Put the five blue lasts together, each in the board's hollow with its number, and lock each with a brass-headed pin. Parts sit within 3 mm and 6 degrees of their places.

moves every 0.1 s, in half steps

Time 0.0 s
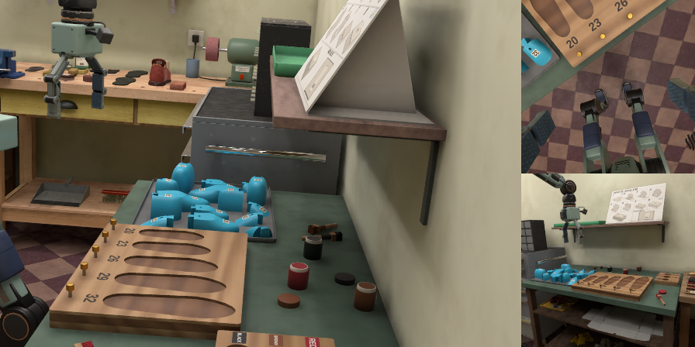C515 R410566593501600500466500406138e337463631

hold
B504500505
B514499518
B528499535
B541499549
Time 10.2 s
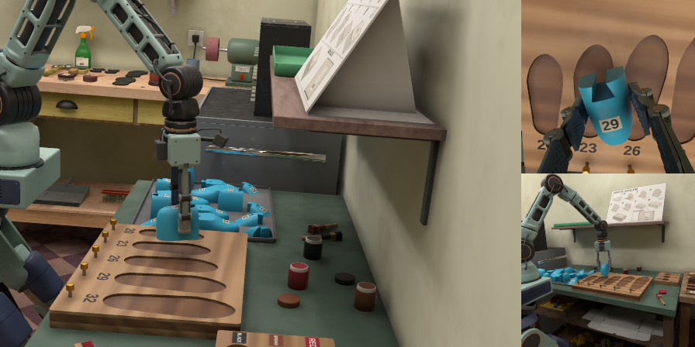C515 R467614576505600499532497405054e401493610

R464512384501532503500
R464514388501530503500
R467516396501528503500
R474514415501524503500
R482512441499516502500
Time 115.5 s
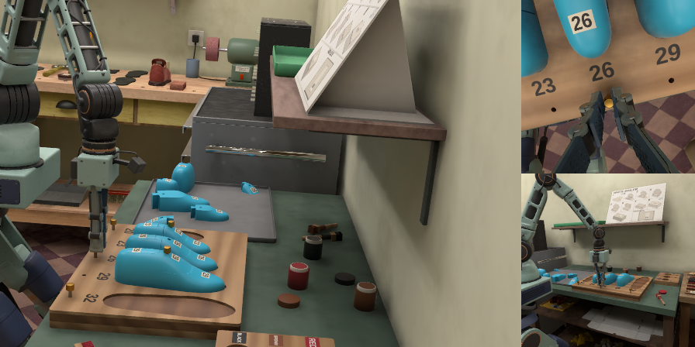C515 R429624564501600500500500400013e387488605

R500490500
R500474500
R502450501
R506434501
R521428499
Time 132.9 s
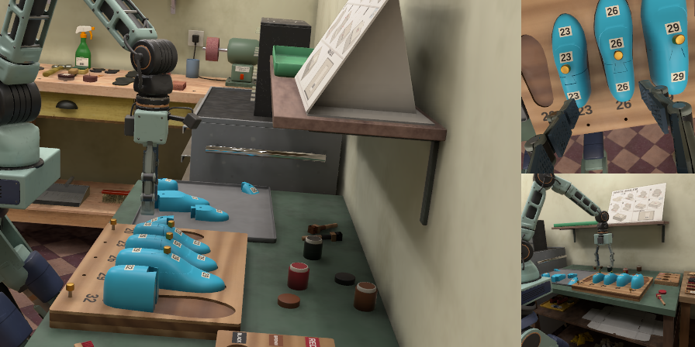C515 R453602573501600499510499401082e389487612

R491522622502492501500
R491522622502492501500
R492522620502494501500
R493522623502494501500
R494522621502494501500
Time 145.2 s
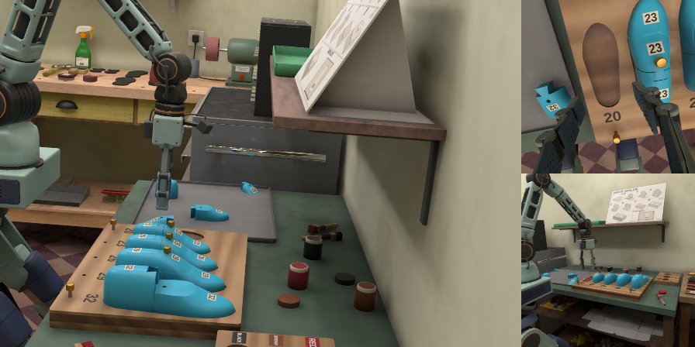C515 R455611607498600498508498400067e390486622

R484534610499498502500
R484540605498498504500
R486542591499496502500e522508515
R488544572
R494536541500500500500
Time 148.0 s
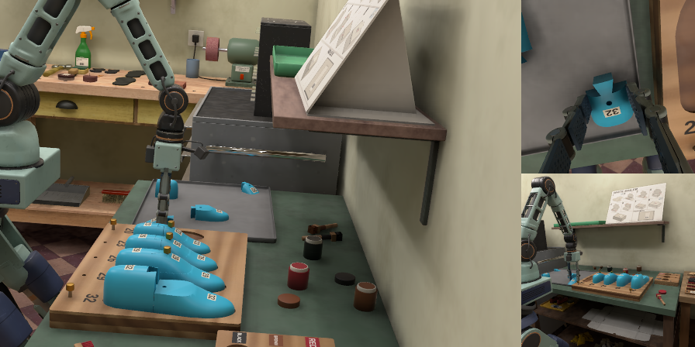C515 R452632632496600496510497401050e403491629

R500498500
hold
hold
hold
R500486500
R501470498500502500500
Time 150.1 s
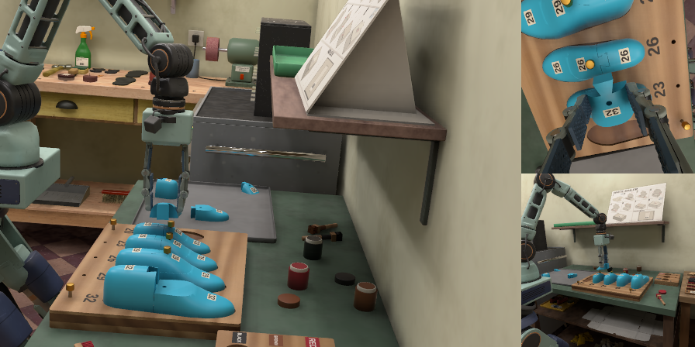C515 R461604573501600495400502503049e396488619

R514494418496566494500
R512494417498568495500
R511496419498568495500
R513496416499568493500
R514496418499566493500
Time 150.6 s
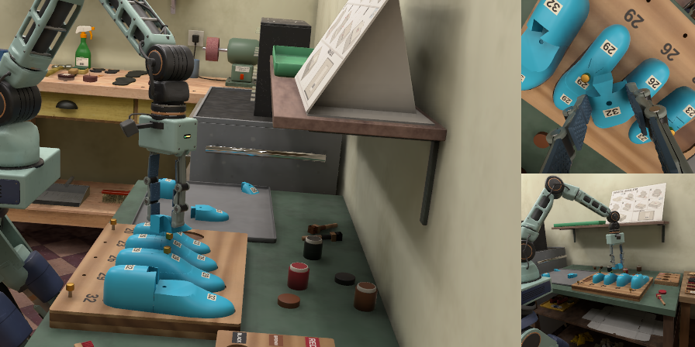C515 R464602550503600494422507562049e405494612

R512496417499568493500
R512498417499568493500e530532465
R511500419499566493500e529536463
R512504417497566492500e530540463
R511508425499560493500
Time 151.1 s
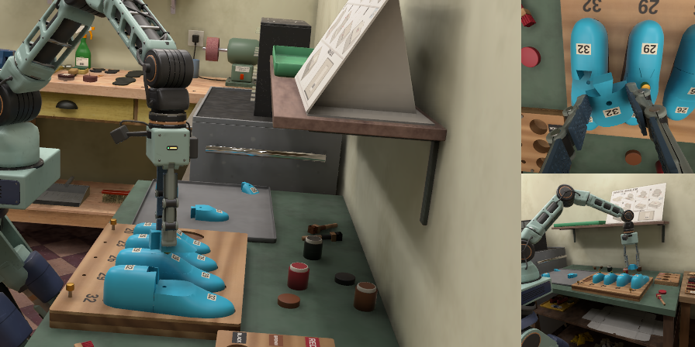C515 R468603527505600491475510596049e414505602

R508510440498550495500
R507512457498536495500
R505514476499522497500
R501508489
R499502497498502499500
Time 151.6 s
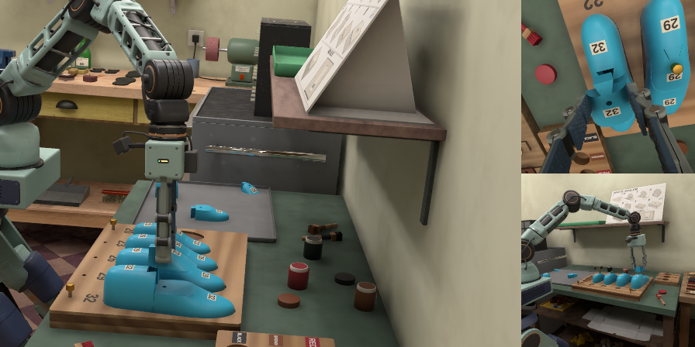C515 R469605519505599490499510599049e419512596

hold
hold
R501510503
R500518504
R499516502
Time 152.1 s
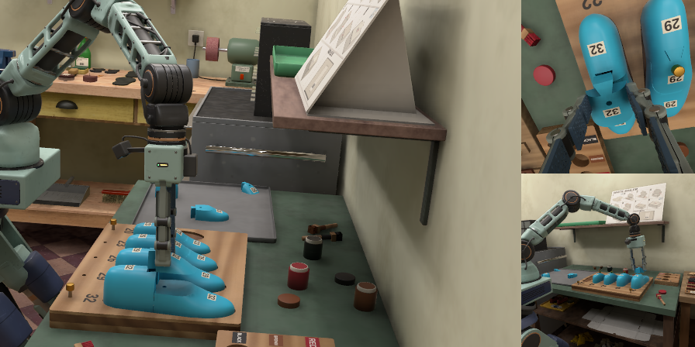C515 R469608520505599489499511599049e419512597

R499508502
hold
R501500503
R501502503504500502500
R500504500508500502500
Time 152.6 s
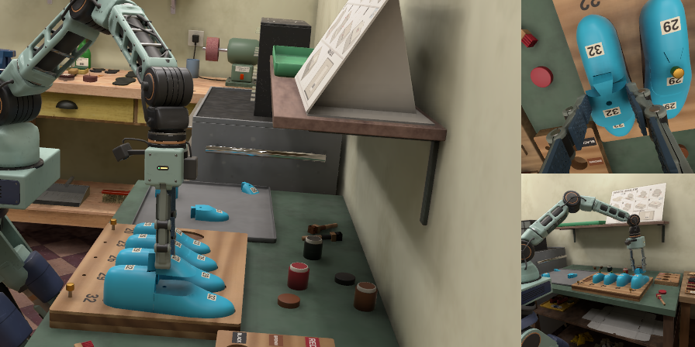C515 R469609520504600491499509600049e419512596

R500506496513500500500
R499506493516500499500
R499506493516500499500
R500504496512500499500
hold
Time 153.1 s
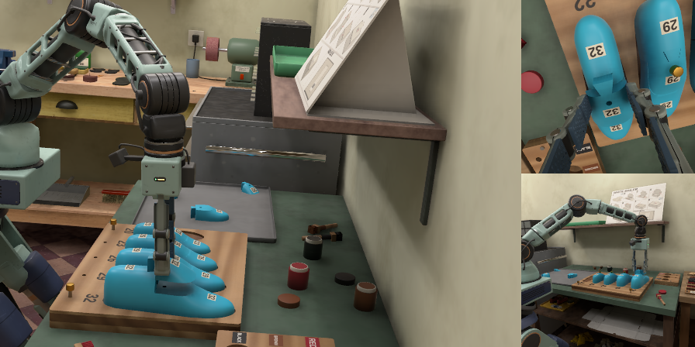C515 R468610518505600504499496600049e419518588

hold
hold
R502508501
R502518501501500503500
R500524500
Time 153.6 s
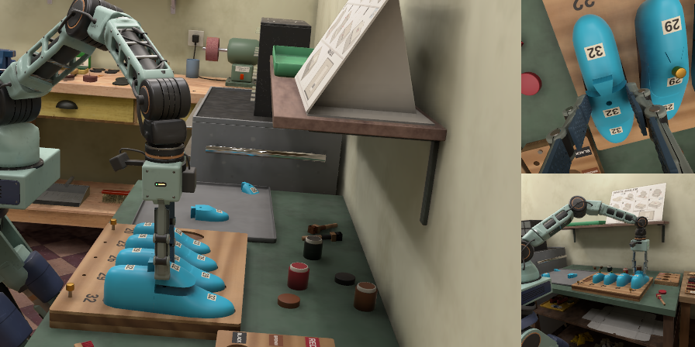C515 R469613519504600504499496600049e420520587

R500522500
R500518500
R500512500500500500510
R500506500500500500508
hold
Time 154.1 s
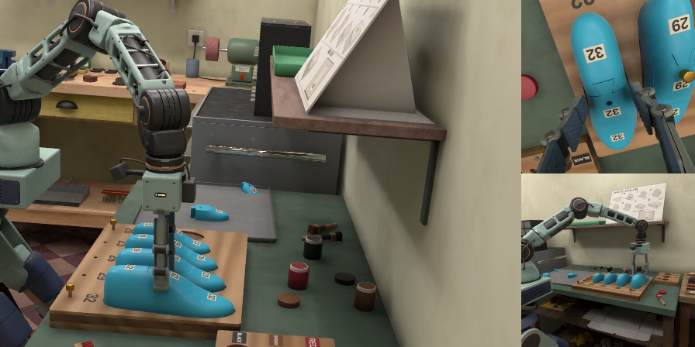C515 R469616518504600504499496600060e421521587

hold
hold
hold
hold
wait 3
R500488500500498500500
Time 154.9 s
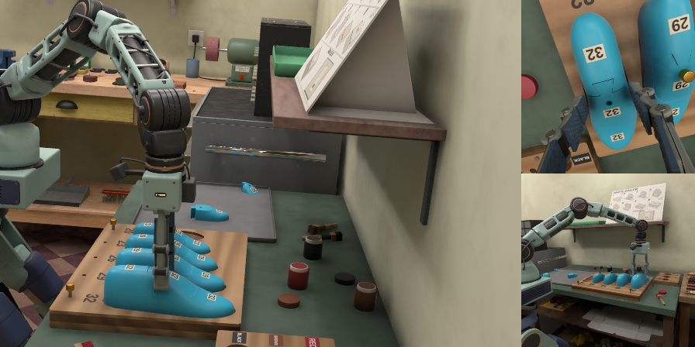C515 R469616519504600504499496600058e421521587

R497476501500492500500
R489468499498476499500
R482470500498460499500
R476474500498448499500
R473482501498440499500
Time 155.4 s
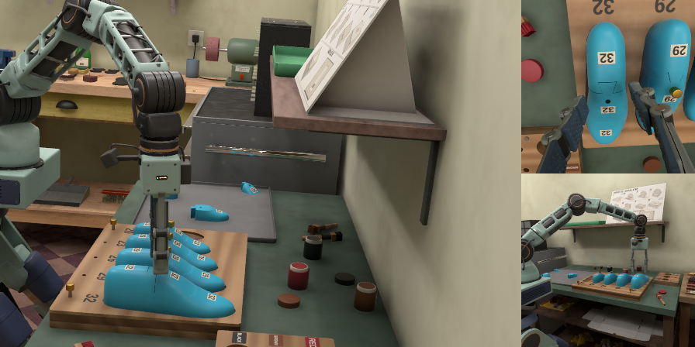C515 R466610519504600503477498597058e417516587

R471488500498436499500
R471492500498436499470
R471494500496434498500
R471494500496434498500
R471496500498434499500
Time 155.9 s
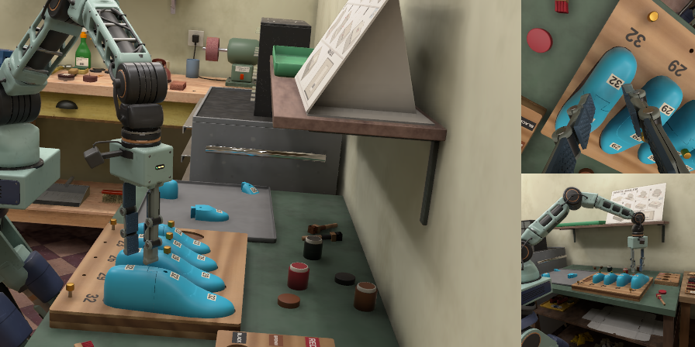C515 R457607519503600502421501561034e410510587

R471498500498434499500
R471500500498434499500
R471500500498434499500
R471502500500436500500
R471502500498436499500
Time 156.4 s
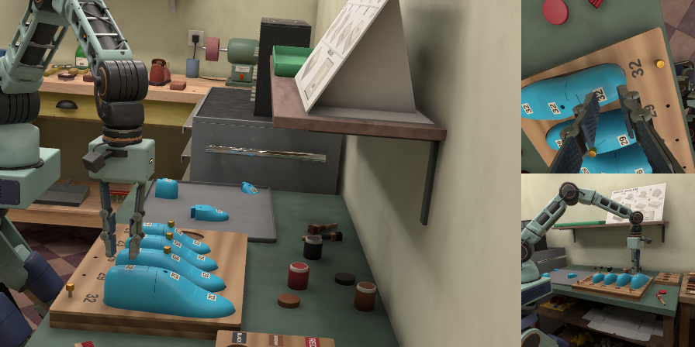C515 R449607518503600502400503504028e403506586

R471502500497434501500
R473502501497434501500
R473504501498434499500
R471506500500436500500
R471506500499436502500
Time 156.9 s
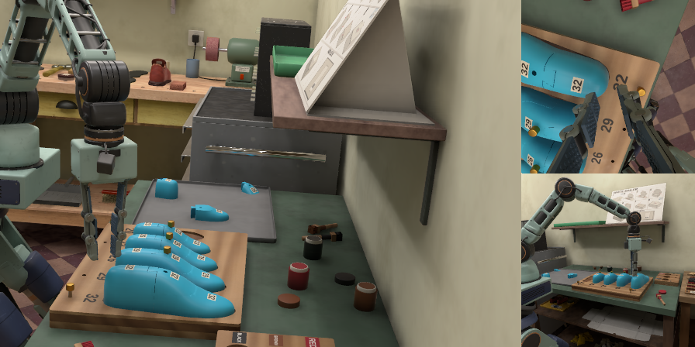C515 R442608518502600501417502445028e396502585

R471508500497434501500
R471510500500434500500
R471512500500436500500
R473518501499436502500
R475522502497436501500
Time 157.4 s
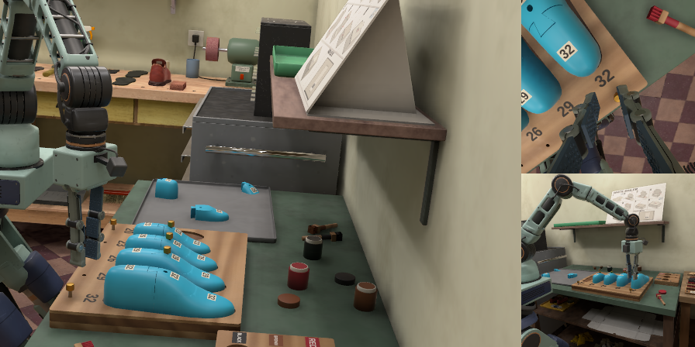C515 R434611518501600500465500406028e390501583

R476530500500444500500
R480532500500456500500
R489532499500472500500e489508481
R495528502500486500500
R496518498
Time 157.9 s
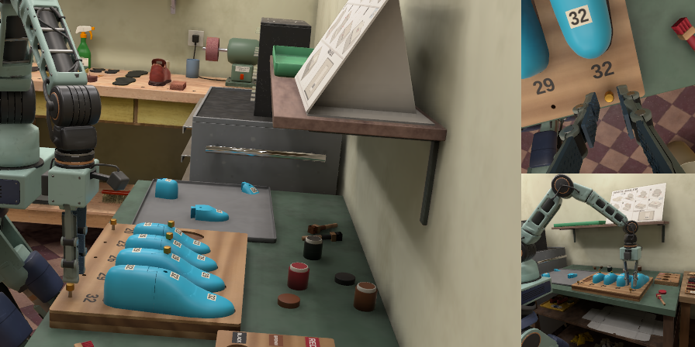C515 R429619518501600499500499400028e386502579

hold
hold
hold
R499508502
R499516502499500502500
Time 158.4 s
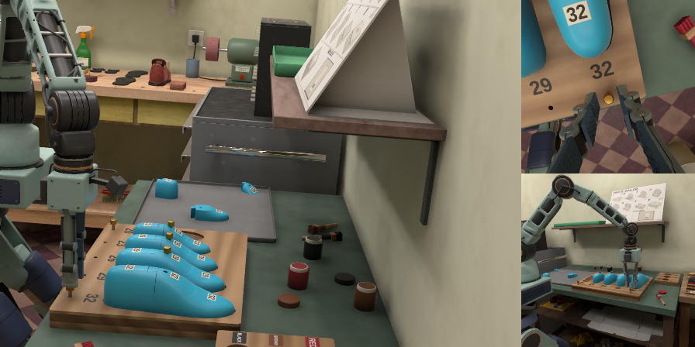C515 R429621518501600499500499400028e386502579

R500518500
R500512500500500500473
R497508501
R499504502
hold
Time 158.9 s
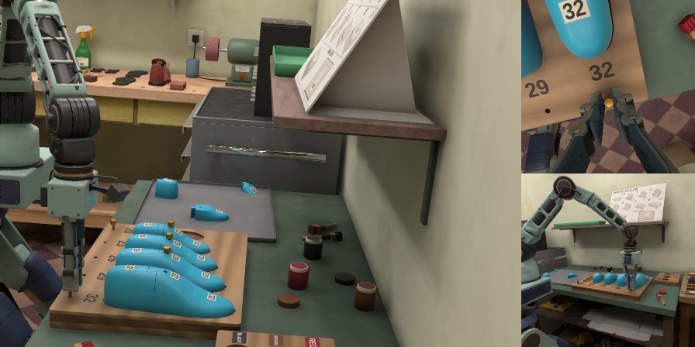C515 R429623518500600499500499400013e387503578

hold
hold
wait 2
R500488500
R501472498
R503446499
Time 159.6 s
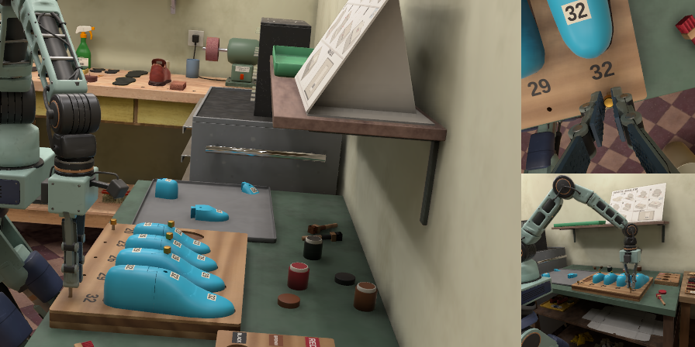C515 R429621518500600499500499400012e387502579

R509426500
R526420501
R546426502
R571444500
R593460499
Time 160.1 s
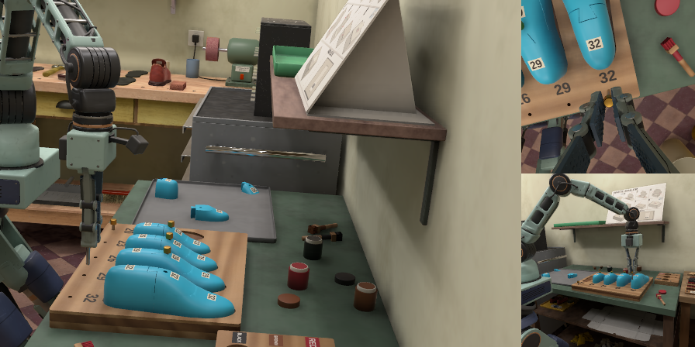C515 R439601519501600499500499400012e388500584

R608480500
R615494501
R601504501
R580508500
R551510500
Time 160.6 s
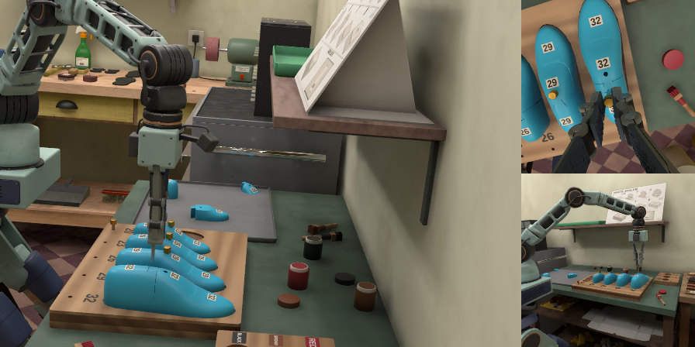C515 R466599519500600500500500400012e404512579

R529514500
R512510499
R503504499
hold
hold
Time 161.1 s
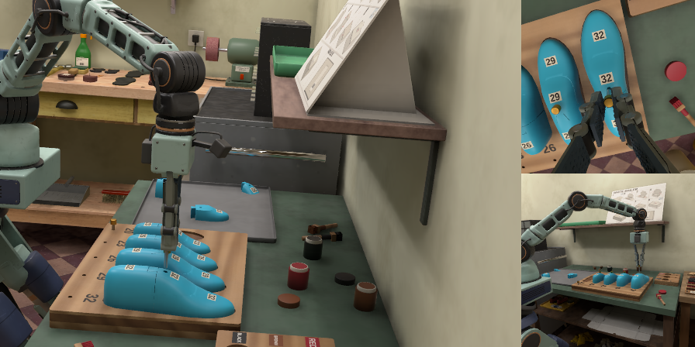C515 R470601519501600499500499400012e407515578

hold
hold
R500504500
R498510499501500498500
R499510497
R501508498
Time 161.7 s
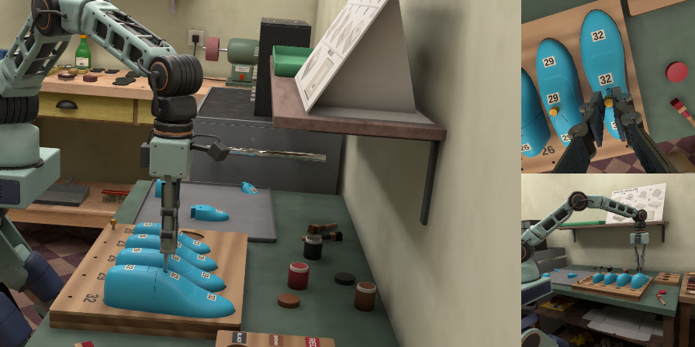C515 R470603518501600500500500400012e406515578

R500508500
R499508502
R500508500
R500510500
hold
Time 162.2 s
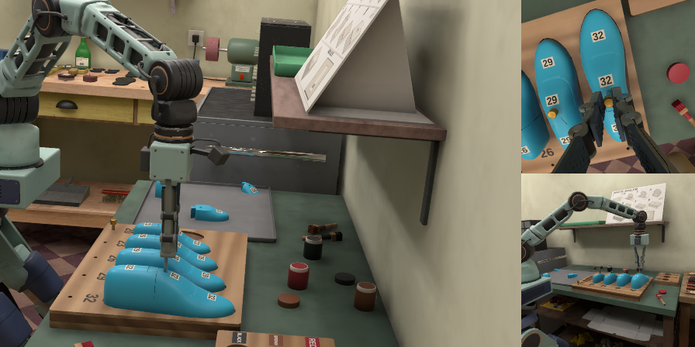C515 R470605519501600500500500400012e407515578

hold
hold
R500508500
R500516500
R500522500
R500526500
